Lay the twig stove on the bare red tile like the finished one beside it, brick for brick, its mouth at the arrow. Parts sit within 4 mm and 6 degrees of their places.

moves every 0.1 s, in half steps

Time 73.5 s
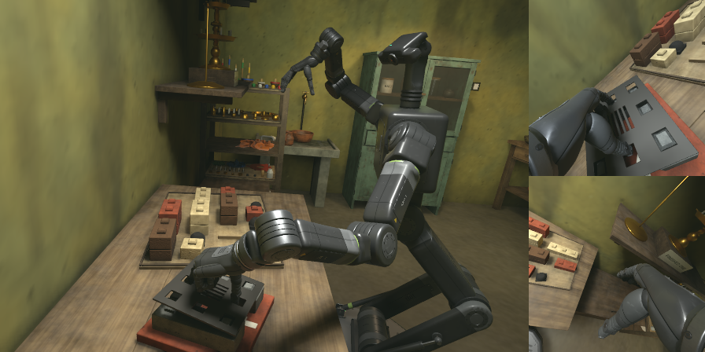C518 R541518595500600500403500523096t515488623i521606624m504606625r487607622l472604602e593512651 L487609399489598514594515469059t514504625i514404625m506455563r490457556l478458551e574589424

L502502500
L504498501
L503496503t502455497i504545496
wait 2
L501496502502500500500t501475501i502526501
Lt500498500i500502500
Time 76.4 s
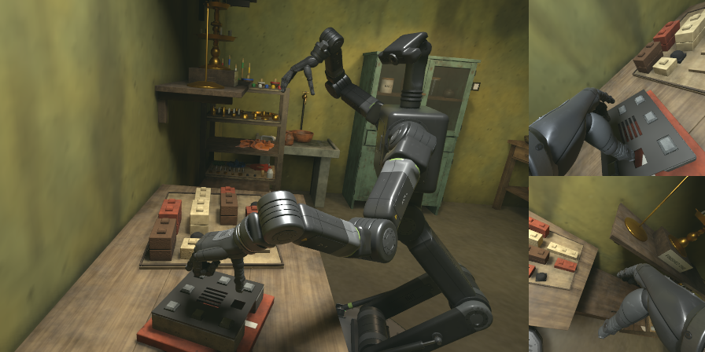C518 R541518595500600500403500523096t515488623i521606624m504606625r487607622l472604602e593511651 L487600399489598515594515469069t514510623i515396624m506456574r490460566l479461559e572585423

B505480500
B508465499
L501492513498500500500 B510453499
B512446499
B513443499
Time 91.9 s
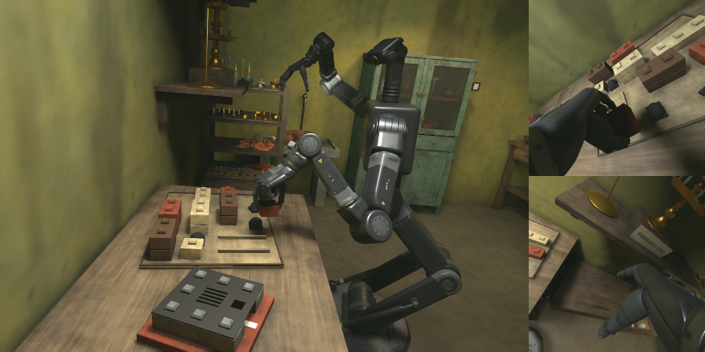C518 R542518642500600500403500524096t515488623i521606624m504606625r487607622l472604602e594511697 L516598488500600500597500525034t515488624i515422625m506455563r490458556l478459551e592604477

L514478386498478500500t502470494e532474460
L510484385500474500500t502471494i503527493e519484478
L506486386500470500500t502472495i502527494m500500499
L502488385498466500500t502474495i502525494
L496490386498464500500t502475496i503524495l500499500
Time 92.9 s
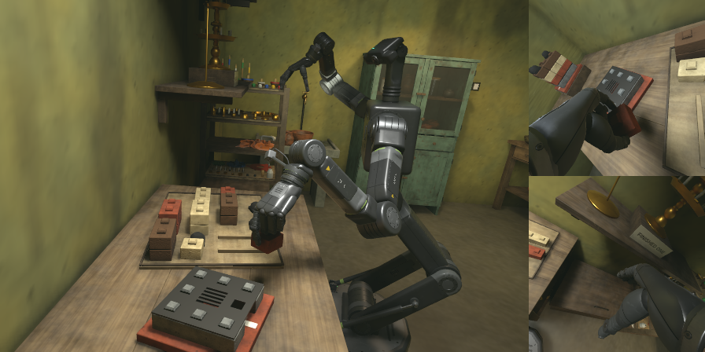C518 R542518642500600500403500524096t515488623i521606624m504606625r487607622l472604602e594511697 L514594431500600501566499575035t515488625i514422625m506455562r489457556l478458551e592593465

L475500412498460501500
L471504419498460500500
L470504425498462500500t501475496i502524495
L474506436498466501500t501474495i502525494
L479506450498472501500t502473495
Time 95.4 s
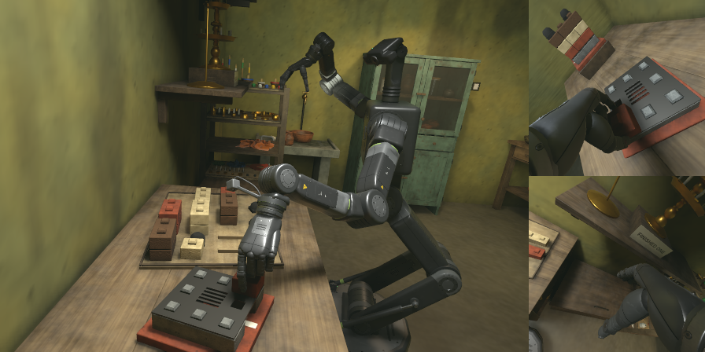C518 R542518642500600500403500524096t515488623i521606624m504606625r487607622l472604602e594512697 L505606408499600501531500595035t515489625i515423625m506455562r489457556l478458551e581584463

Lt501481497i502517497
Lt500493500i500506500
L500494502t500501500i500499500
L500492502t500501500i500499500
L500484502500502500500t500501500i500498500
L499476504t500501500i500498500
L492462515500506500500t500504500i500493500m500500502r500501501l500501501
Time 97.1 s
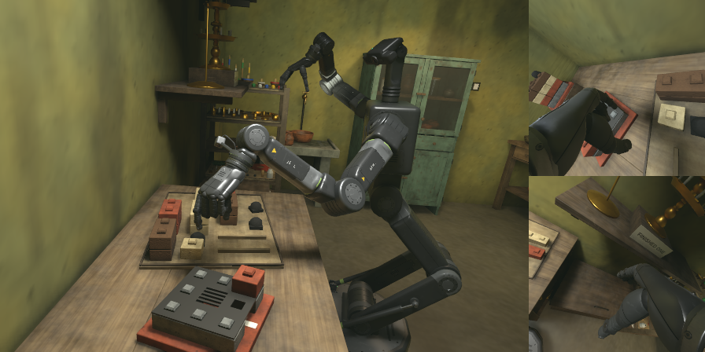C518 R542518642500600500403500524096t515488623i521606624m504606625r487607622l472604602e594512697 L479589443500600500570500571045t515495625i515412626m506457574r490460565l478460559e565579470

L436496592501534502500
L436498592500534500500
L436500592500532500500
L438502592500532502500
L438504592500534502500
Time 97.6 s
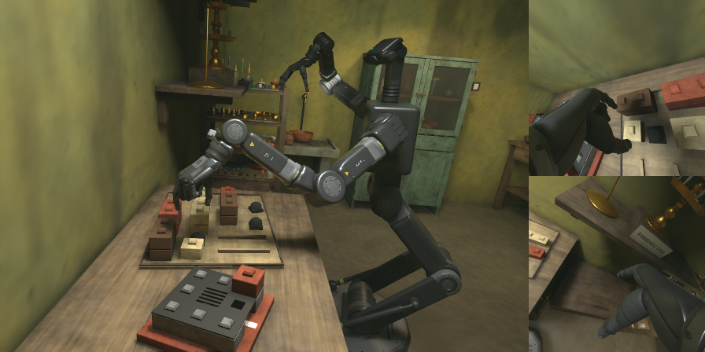C518 R541518642500600500403500524096t515488623i521606624m504606625r487607622l472604602e594511697 L462590466500600501588500548045t515495625i515412626m506457574r490460566l479461560e553577480

L438506590500534502500
L439508588500532500500
L441512587500530500500
L444514582500530502500
L453516571500526502500
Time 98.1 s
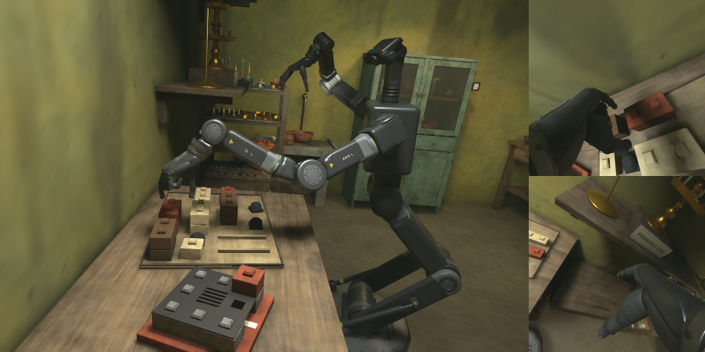C518 R541518642500600500403500524096t515488623i521606624m504606625r487607622l472604602e594511697 L446593488500600500598500522045t515495625i515412626m506457574r490460566l479461560e543573493

L463514555500520502500
L475514537500514502500
L486514524500508502500
L495508511
hold
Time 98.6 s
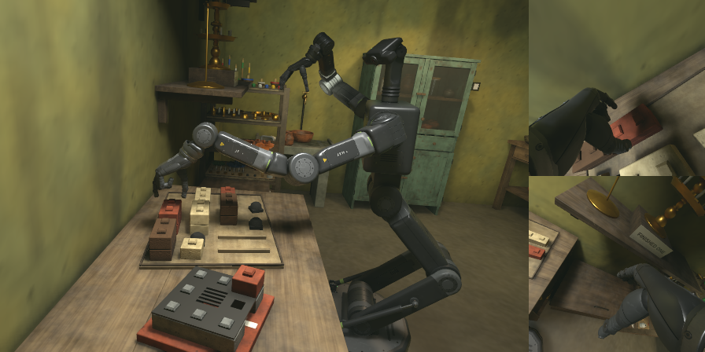C518 R542518642500600500403500524096t515488623i521606624m504606625r487607622l472604602e594511697 L440597497500600500599500510045t515495625i515412626m506457574r490460566l479461560e539570500

L502496499502500500500
hold
L502496500500500500500
hold
L504508501
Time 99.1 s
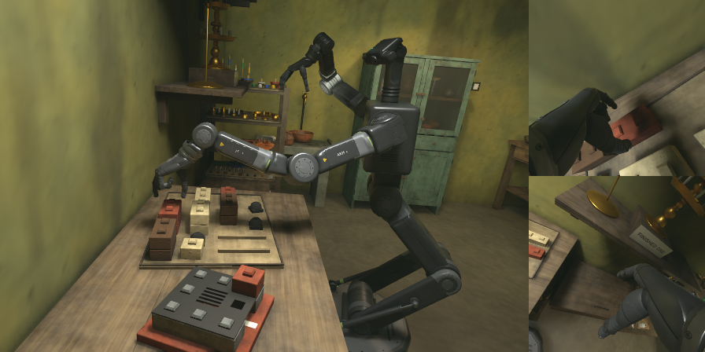C518 R542518642500600500403500524096t515488623i521606624m504606625r487607622l472604602e594511697 L440597497500600500599500510045t515495625i515412626m506457574r490460566l479461560e539570500

L504524499
L502538499500498500500
L502542500
L502540500
L502530500
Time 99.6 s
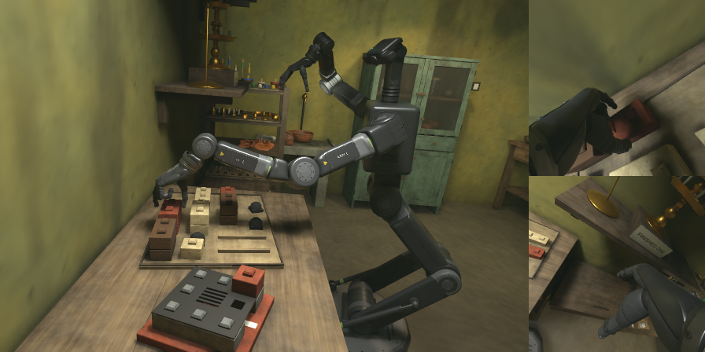C518 R541518642500600500403500524096t515488623i521606624m504606625r487607622l472604602e594511697 L440606497500600500599500511045t515495625i515412626m506457574r490460566l479461560e540574500

L504518501
L504508501
L502502500
hold
hold
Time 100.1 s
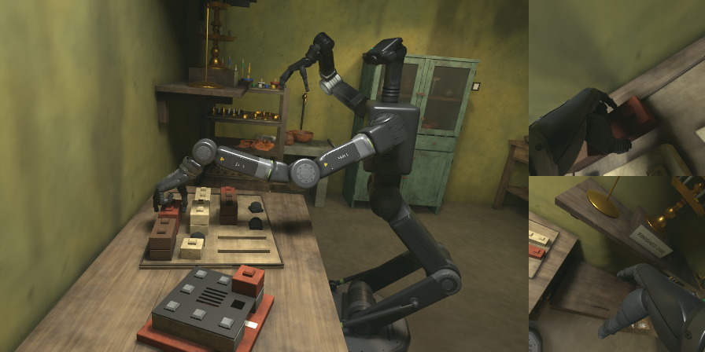C518 R542518642500600500403500524096t515488623i521606624m504606625r487607622l472604602e594511697 L440609497500600500599500511045t515495625i515412626m506457574r490460566l479461560e541575500

hold
Lt500496500i500504500
L502498500t500490500i500510500
L502500500t500489500i500510500
Lt500497500i500503500
Lt501483498i501516498m500500498r500499498l500500498
L502496500t503465492i504533491m500500497r500500497
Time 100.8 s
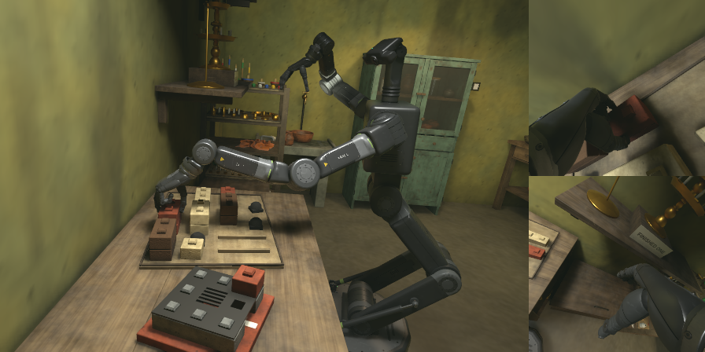C518 R542518642500600500403500524096t515488623i521606624m504606625r487607622l472604602e594511697 L440610497500600500599500511034t515487625i515421626m506457573r490460565l479461558e541575500

L502494500t504455485i506543484m500500497r500500497l501500497
L502490500t504457487i505541486m500500497r500500497
L502480500t504456486i506542485m500500497r500500497l501499497
L502468499t503463490i505537489m500500497r500500497
L506448493500496500500t502470493i503530493m500500497r500500497l500500498
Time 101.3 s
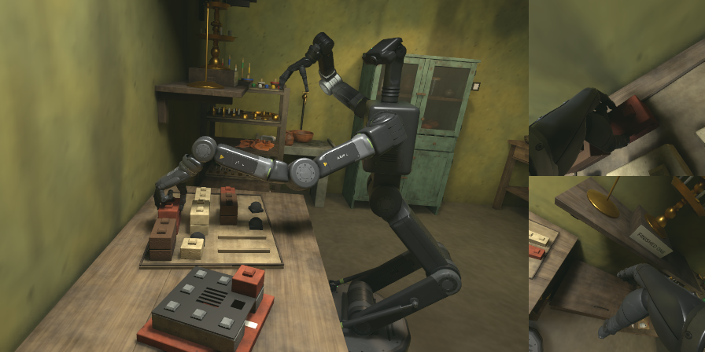C518 R541518642500600500403500524096t515488623i521606624m504606625r487607622l472604602e594511697 L440607497500600500599500511033t515486625i516421626m506456568r490460560l479460554e541574500

L511432486500494500500t501478496i503522496m500500497r500499497l500500498
L522420468500486500500t501484497i500516497m500500497l500500498
L533420448500478500500t501488498i500513498m500500497r500499498l500499498
L541430427500472500500t500489499i500511499m500499498
L548444417498468500500t501484498i502517497r499499499l500499499
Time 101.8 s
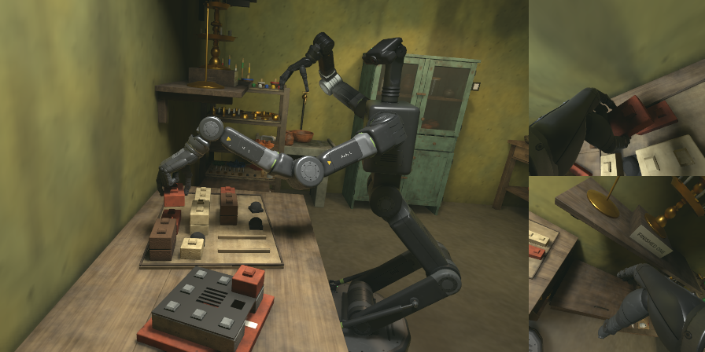C518 R542518642500600500403500524096t515488623i521606624m504606625r487607622l472604602e594511697 L447590484500600500596500528034t515487624i515421626m506456563r490459557l479459552e542571493

L552458409500464500500t502475496i503525495r499498500l500499500
L554468408500462500500t502468493i503531492r500498499
L555476406500460500500l500499500
L555484406499460498500
L555488406500462498500t502469493i504529493l500500499e530494458
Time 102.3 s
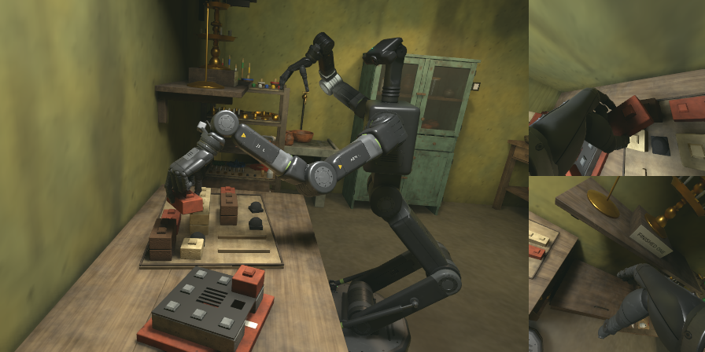C518 R541518642500600500403500524096t515488623i521606624m504606625r487607622l472604602e594511697 L459584460500600500581500558034t515487624i514421625m506456563r490457556l478458551e549572482

L555494406500462500500t502471494i504527494
L555498406498462500500t502474495i504525495
L554502408498462500500t502476495i503524495
L555504406500462500500t502477496i502523496
L555508406500462500500
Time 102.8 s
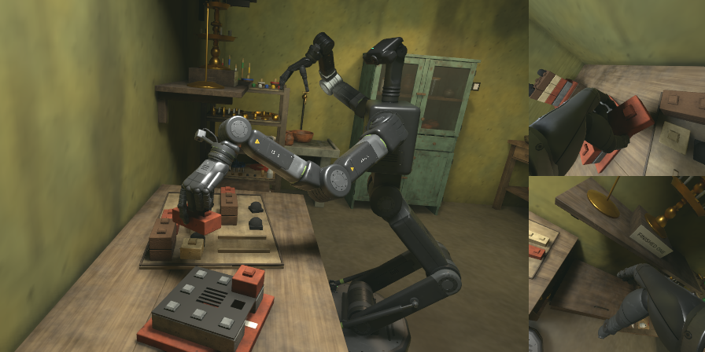C518 R541518642500600500403500524096t515488623i521606624m504606625r487607622l472604602e594511697 L473586436500600501558499582034t515487624i516421626m506456563r490457556l478458551e556571473

L554514408498462500500t502476496
L550516415498464500500
L543518428500470500500
L533518444500476500500
L523516462498484500500
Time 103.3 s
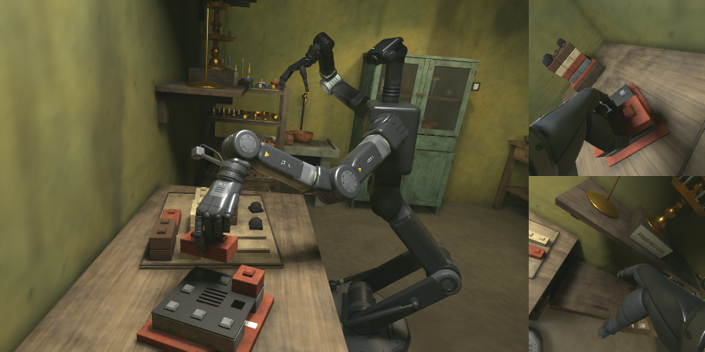C518 R541518642500600500403500524096t515488623i521606624m504606625r487607622l472604602e594512697 L483592417500600501534499594034t515487625i516421626m506456563r490457556l478458551e561570468

L515512479498490500500
L508504492
L504498499
hold
L503494503
hold
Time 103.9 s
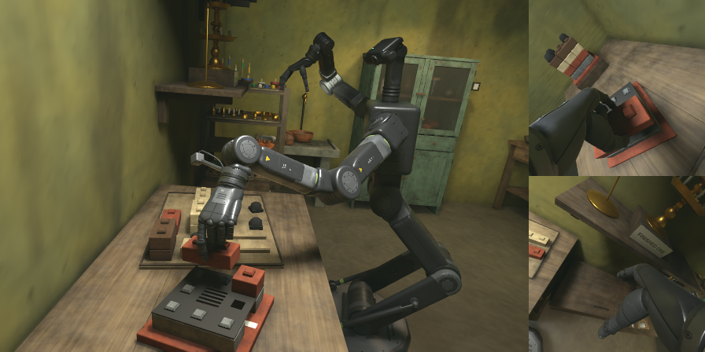C518 R541518642500600500403500524096t515488623i521606624m504606625r487607622l472604602e594512697 L484594415500600500531500595034t515487625i516421626m506456563r490457556l478458551e561570468

L504500501501500502500
L506512499501502504500
L508526500501502506500
L510536500501502504500
L508536502
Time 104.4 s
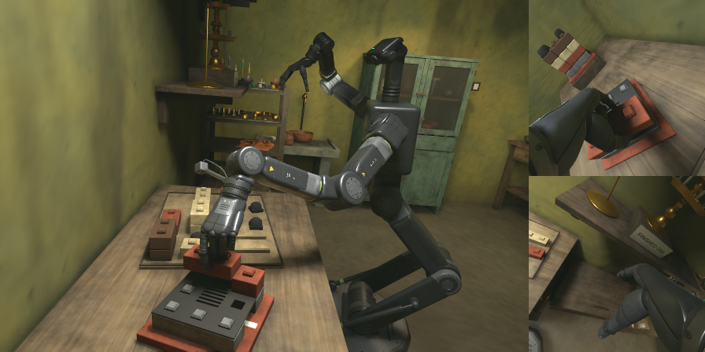C518 R542518642500600500403500524096t515488623i521606624m504606625r487607622l472604602e594512697 L485601415497600501532500595034t515487625i516421626m506456563r490457556l478458551e565574467

L506528501
L504518501
L504510501
L504506501
L502502500
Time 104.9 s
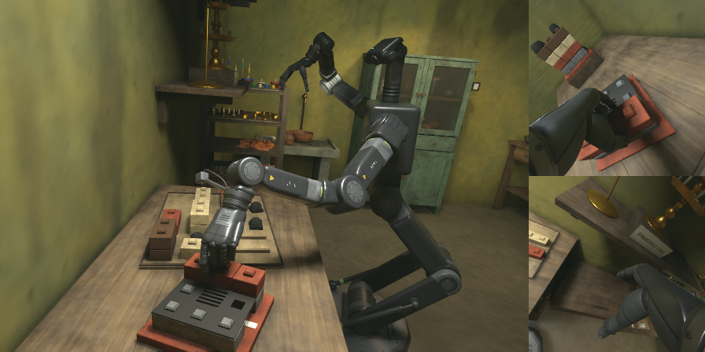C518 R541518642500600500403500524096t515488623i521606624m504606625r487607622l472604602e594512697 L485606415497600501532500595034t516487625i516421626m506456563r490457556l478458551e566577468

L502500500
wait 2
L501498502t501488499i501511499
Lt500499500i500500501
L501496502t500501500i500499500
L502494500t500501500i500499500
L502488500t500502500i500499500
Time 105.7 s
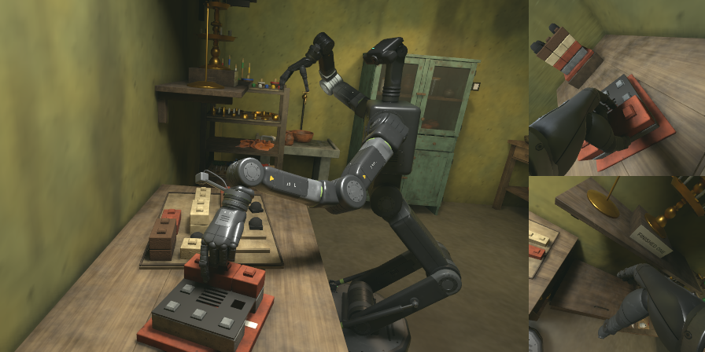C518 R542518642500600500403500524096t515488623i521606624m504606625r487607622l472604602e594511697 L485606414497600501532500595038t516490625i515419626m506456563r490457556l478458551e566577468

L501480502t500502500i500498500
L503464503t500507499i500493499m500501504r500502504l501501503
L504452501t500505499m500500506r500501503l500501503
L502444500t500503500m500500506r500502507l501502506
L501446502m500500506l500501503
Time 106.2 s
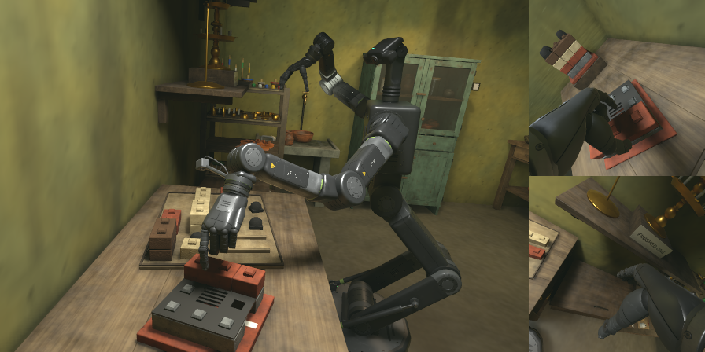C518 R542518642500600500403500524096t515488623i521606624m504606625r487607622l472604602e594511697 L485596414497600501532500595047t515495624i515412625m506456570r490459562l478460556e565573467

L501460502t500499500m500501505r500500504
L501474502r500500502l500500502
L502486500m500500502r500500502
L502492500
Ll501500502
Lr500500501
hold
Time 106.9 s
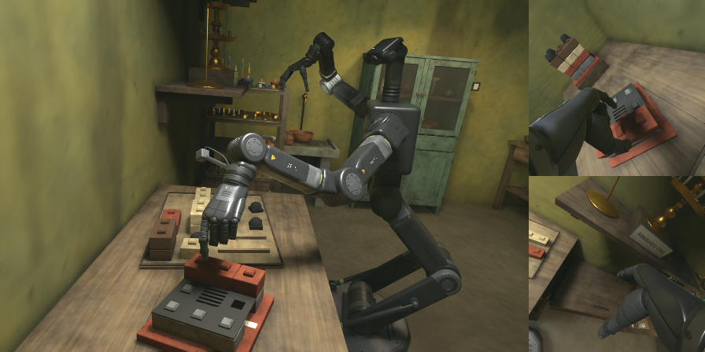C518 R542518642500600500403500524096t515488623i521606624m504606625r487607622l472604602e594511697 L485592414497600501532500595045t515494624i515412625m506457574r490459566l479461559e563571466

B499503500
B497512500
B495524500
B492535500
B490545501
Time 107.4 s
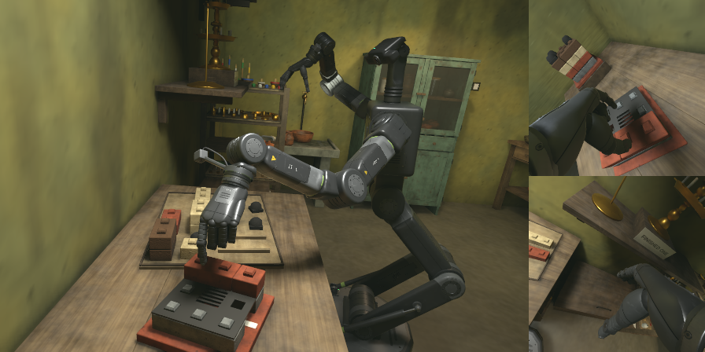C518 R542519634500600499403500524096t515488623i521606624m504606625r487607622l472604602e593511688 L485591406497600500532500595045t515494624i515412625m506457574r490459566l479461560e563571457

L502502492 B488551501
B488553501
B488551500
B489547500
B491539500
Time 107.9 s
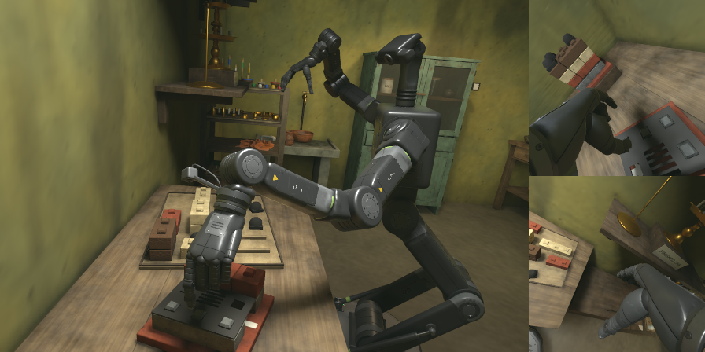C518 R541518603500600500403500523096t515488623i521606624m504606625r487607622l472604602e593512660 L485592376497600501532500595045t515494624i515412625m506457574r490459566l479461560e563571429

B494528500
B497516500
hold
hold
hold
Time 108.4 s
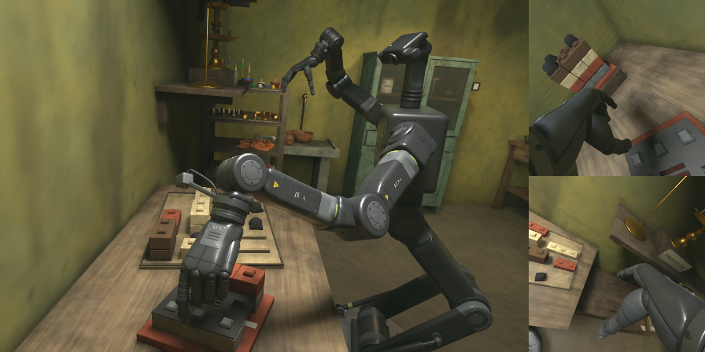C518 R541518596500600500403500523096t515488623i521606624m504606625r487607622l472604602e594512652 L485591369497600501532500595045t515494624i515412625m506457574r490459566l479461560e563571420

hold
hold
hold
hold
hold
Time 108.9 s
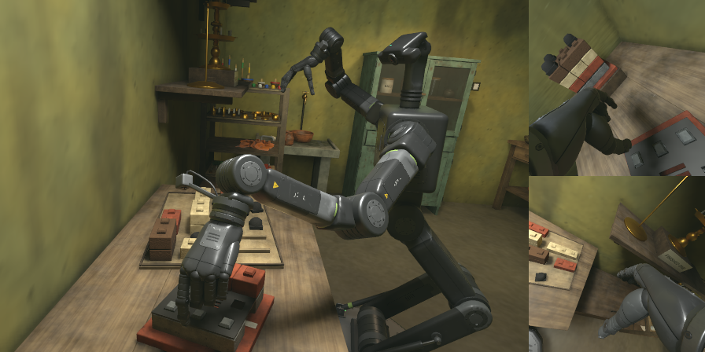C518 R541518595500600500403500523096t515488623i521606624m504606625r487607622l472604602e593511651 L485592368497600501532500595045t515494624i515412625m506457574r490459566l479461560e563571420

hold
hold
hold
L501486504
L500474510500502500500
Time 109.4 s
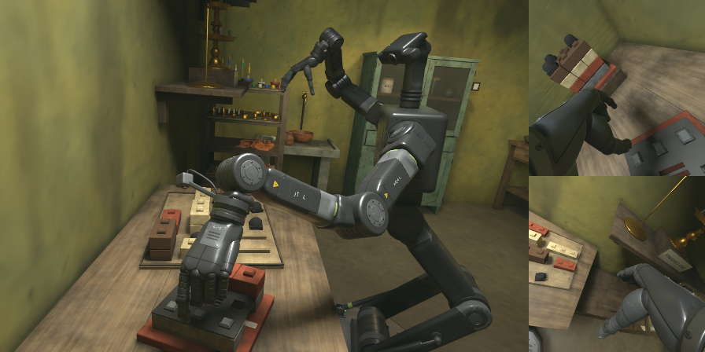C518 R541518596500600500403500523096t515488623i521606624m504606625r487607622l472604602e593511651 L485591369497600501532500595045t515494624i515412625m506457574r490459566l479461560e563571421

L493468529500508500500
L484470550500512500500
L474474574500518500500
L471480590500522500500
L466486603500526500500
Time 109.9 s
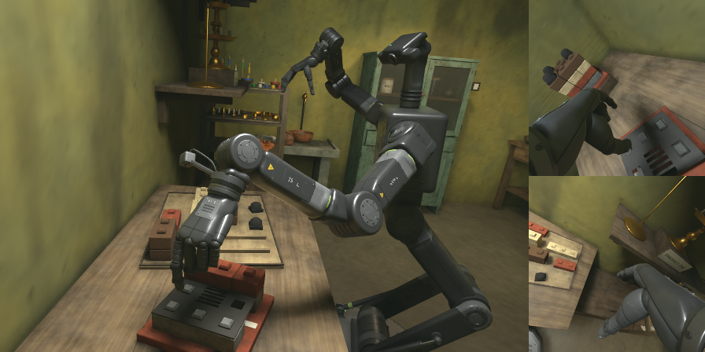C518 R541518596500600500403500523096t515488623i521606624m504606625r487607622l472604602e593511651 L480585382498600501543500590045t515494624i515412625m506457574r490459566l479461560e560572423

L465492605500528500500
L464496609500528498500
L465498607500526498500
L465500607500526500500
L464502609500528500500
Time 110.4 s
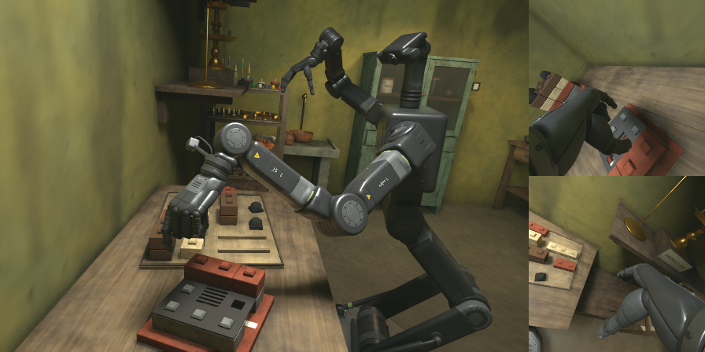C518 R541518596500600500403500523096t515488623i521606624m504606625r487607622l472604602e593511651 L471584409499600501563500578045t515494624i515412625m506457574r490459566l479461560e555576431

L465502607500528500500
L464504609500528500500
L465506607500526500500
L465508607500528500500
L465510607500528500500
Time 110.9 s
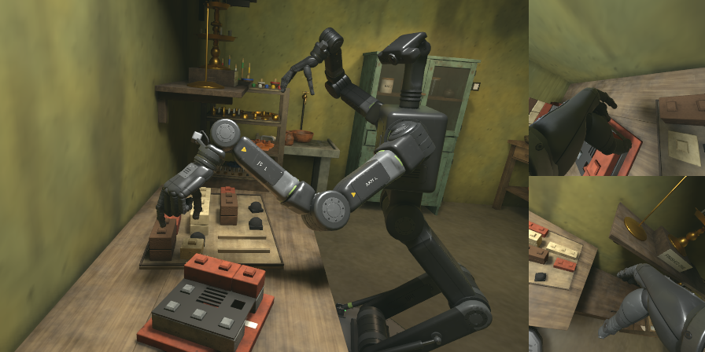C518 R541518596500600500403500523096t515488623i521606624m504606625r487607622l472604602e593511651 L461586436500600501580500560045t515494624i515412625m506457574r490459566l479461560e548579442

L467512605500526500500
L467514607500526500500
L465514605500528502500
L465518607500528500500e479496546
L465520605502526500500
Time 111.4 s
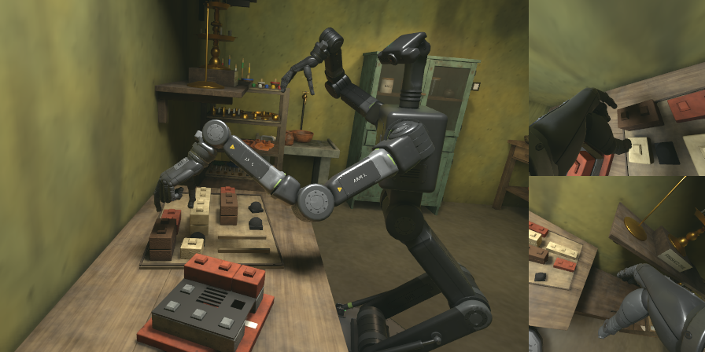C518 R541518596500600500403500523096t515488623i521606624m504606625r487607622l472604602e593511651 L452591463500600500592500539045t515494624i515412625m506457574r490459566l479461560e542579455

L466522603502526500500
L466524601500526502500
L469528599500526502500
L470534594500524502500
L476534578500520500500
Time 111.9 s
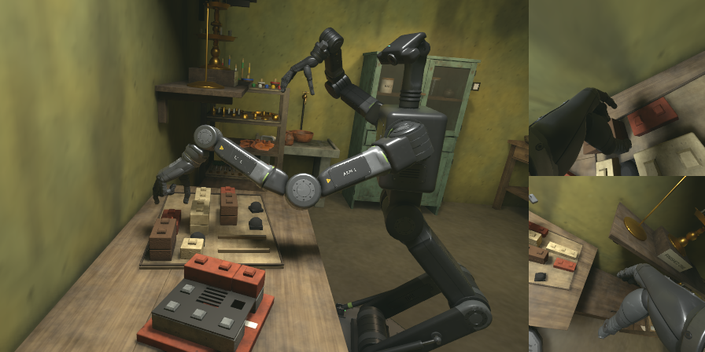C518 R541518596500600500403500523096t515488623i521606624m504606625r487607622l472604602e593511651 L443598488500600500598500518045t515494624i515412625m506457574r490459566l479461560e538577469

L482536559500514500500
L489532537500510502500
L496528518
L501514506
L502504500502500500500
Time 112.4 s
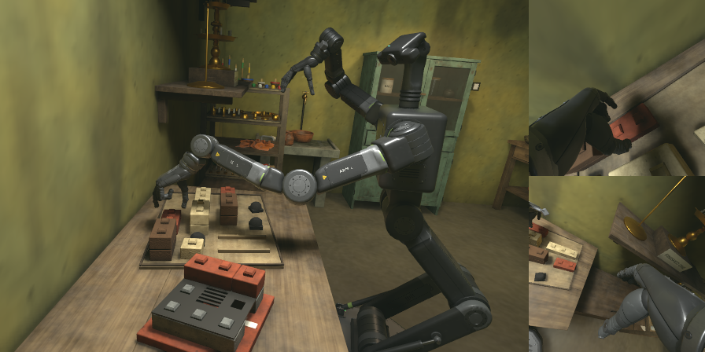C518 R541518596500600500403500523096t515488623i521606624m504606625r487607622l472604602e593511651 L440606497500600499599500510045t515494624i515412625m506457574r490459566l479461560e537577475

hold
hold
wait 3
L500496498
hold
L502496499
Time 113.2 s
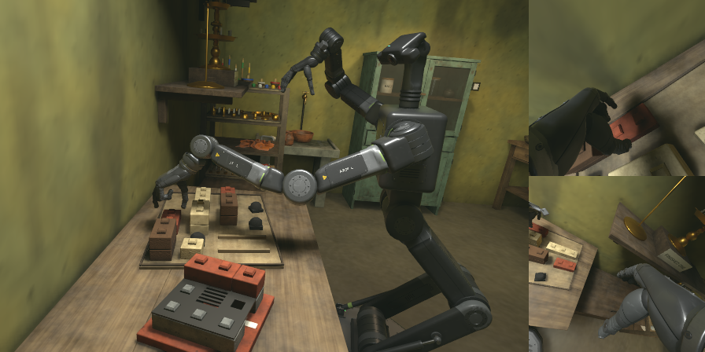C518 R541518596500600500403500523096t515488623i521606624m504606625r487607622l472604602e593511651 L440606497500600500599500510045t515494624i515412625m506457574r490459566l479461560e537577475

hold
L502498499
hold
L502508499
L502524500
L500540500
L500544500
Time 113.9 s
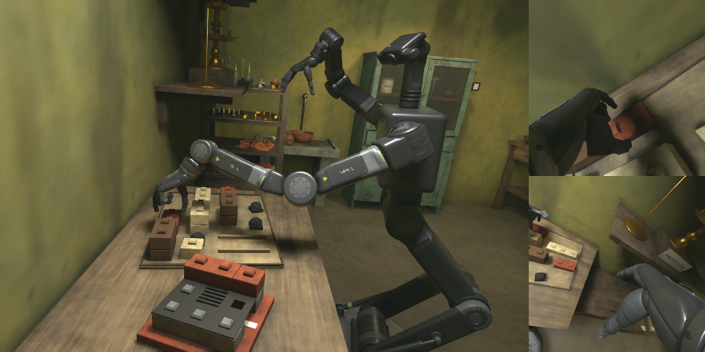C518 R541518596500600500403500523096t515488623i521606624m504606625r487607622l472604602e593511651 L440611497500600500599500510045t515494624i515412625m506457574r490459566l479461560e538578475

L502540499
L504530499
L502518500
L502510500
hold
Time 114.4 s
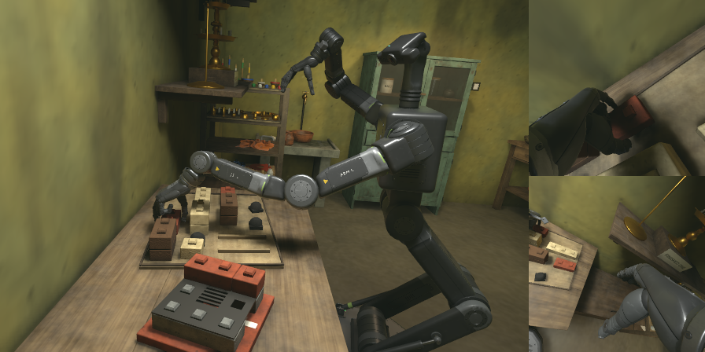C518 R541518596500600500403500523096t515488623i521606624m504606625r487607622l472604602e593511651 L440618497500600500599500510045t515494624i515412625m506457574r490459566l479461560e539580475

hold
hold
L502498499t500496500i500504500
L502500499t500491500i500510500
Lt500495500i500506500
L502500500t500480498i501519498m500500498r500500498l500500498
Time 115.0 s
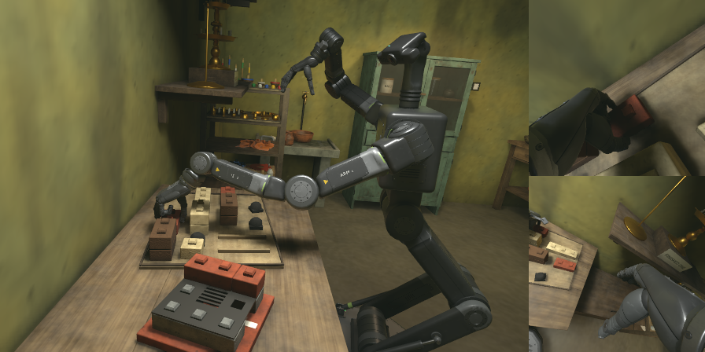C518 R541518596500600500403500523096t515488623i521606624m504606625r487607622l472604602e593511651 L440619497500600500599500510036t515489624i515419625m506457574r490459566l479461560e539581475

Lt502464492i503534492m500500497r500500497
L502496500t504453485i505544484m500500497l500500497
Lt505455485m500500497r500500497
L500490500m500500497r500500497l501499498
L502482500t504460488i502540487m500500497l501499498
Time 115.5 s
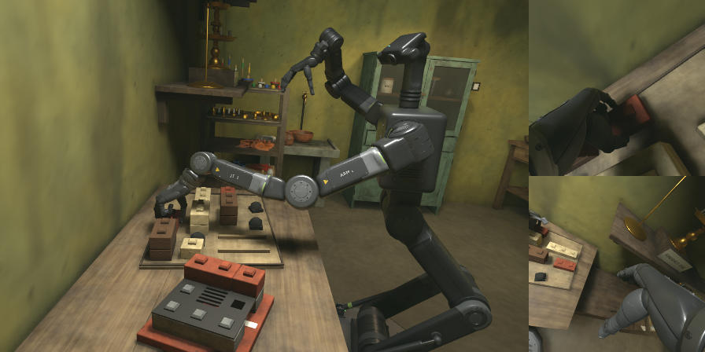C518 R541518596500600500403500523096t515488623i521606624m504606625r487607622l472604602e593511651 L440619497500600500599500510032t515485624i519420625m506456570r491459562l479460556e539580475

L502466500t504466491i500534490m500500497r499500497l500499498
L503444497t504472494i501528494m500500497l500500498
L504422491t502479496i504520497m500500497r500499497l500500498
L508406475500502500500t500485498i503515498m500500497r500499497l500499498
L514398458500504500500t499489499i501512499l500499498
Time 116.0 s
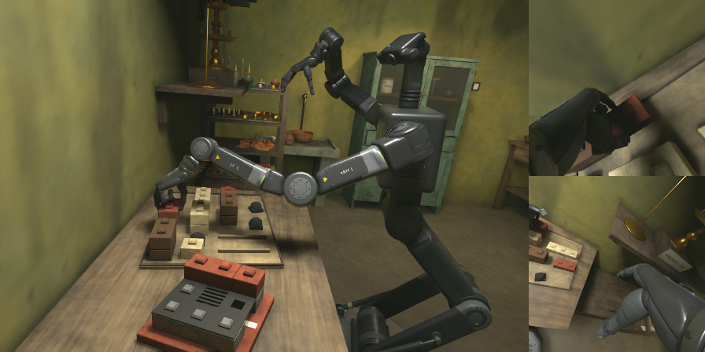C518 R541518596500600500403500523096t515488623i521606624m504606625r487607622l472604602e593511651 L440605495500600500600500510033t516486624i515420625m506456565r490459558l479459553e537577473

L521404437500508500500t499487499i501513499m500499498r500499498
L527414420500510500500t500481497i501519497
L531432404500512500500t502472494i503527494r500499500
L534446397500512500500t502469493i503530493e515488426
L536460391500512500500t502468492i504531492r499499500
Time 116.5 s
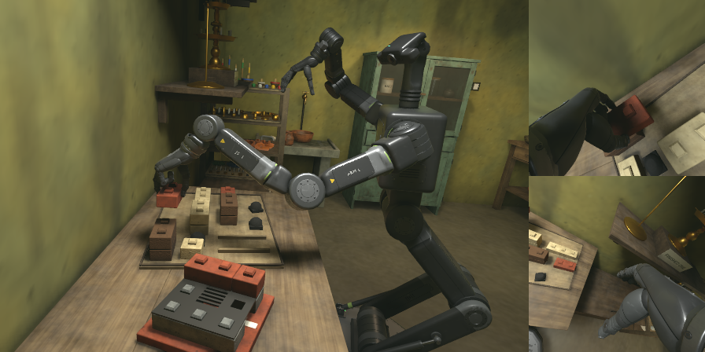C518 R541518596500600500403500523096t515488623i521606624m504606625r487607622l472604602e593511651 L447586474500600500600500501033t515486625i514421625m506455563r490458556l478459551e539574458

L536468391500512498500t502470493i504530493
L536478389500514498500t502472494i504528494
L537484387500514500500t501473494i503527494
L539490386500514500500t501475495i502525495
L539496388498514500500t501476495i502524495
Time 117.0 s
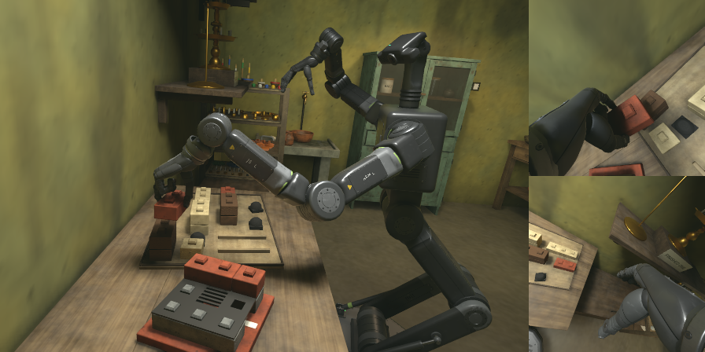C518 R541518596500600500403500523096t515488623i521606624m504606625r487607622l472604602e593511651 L455582446500600500599500490033t515486625i515420625m506455563r490457556l478459551e546573440

L538500390498512500500t501478496i502523496
L538506390500512500500i503522496
L538510390500512500500t501479496i503521496
L536514389500514500500
L535518393500512500500t501477496i502523496
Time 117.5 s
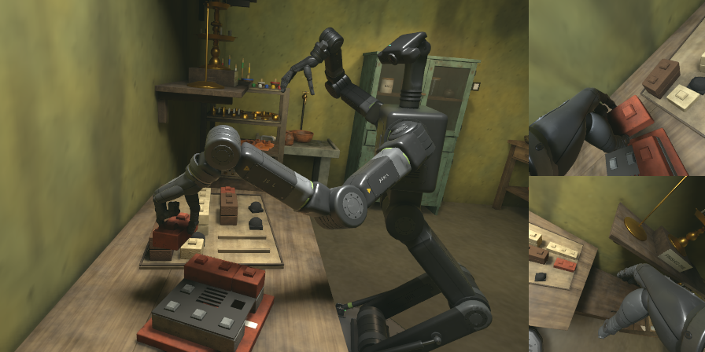C518 R541518596500600500403500523096t515488623i521606624m504606625r487607622l472604602e593511651 L464585417500600500598500478034t515486624i516420625m506455563r490457556l478459551e554570428

L534520399500512500500t501474495i502526495
L530522415498510500500t502473494i503527494
L524520432498508501500i503527494
L519518455500506502500
L512514474500504500500
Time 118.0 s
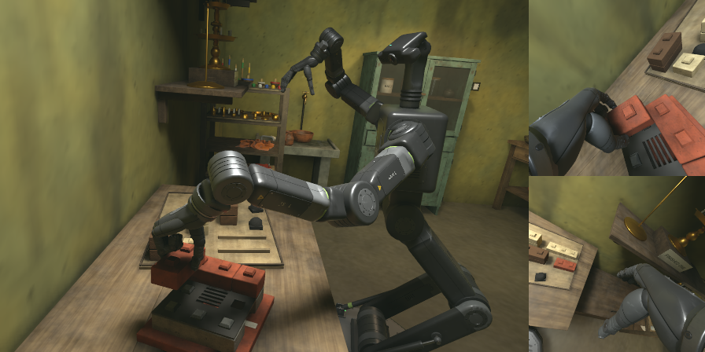C518 R541518596500600500403500523096t515488623i521606624m504606625r487607622l472604602e593511652 L470592397500600500595500470033t515486624i516420626m506455563r490457556l478459551e558565422

L507506489
hold
Lt503474495i502526495
L503494503
hold
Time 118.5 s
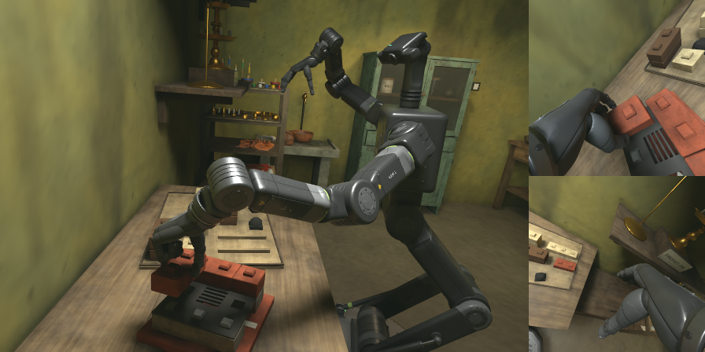C518 R541518596500600500403500523096t515488623i521606624m504606625r487607622l472604602e593511652 L471594395500600500595500469033t515486624i516420626m506455563r490457556l478459551e558564422

L502500500502500500500t502476495i501524495
L502512500506502499500
L501526502507502497500
L503536505504500499500t502477496
L503536505i503523496
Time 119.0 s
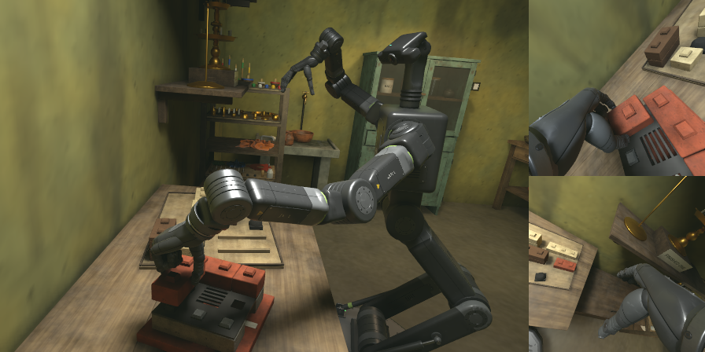C518 R541518596500600500403500523096t515488623i521606624m504606625r487607622l472604602e593511652 L471599395501600504595500469033t516486624i514420625m506455563r490457556l478459551e557565423

L505528505
L503518505
L503510503
L503506503t501476495i502524495
L504502501
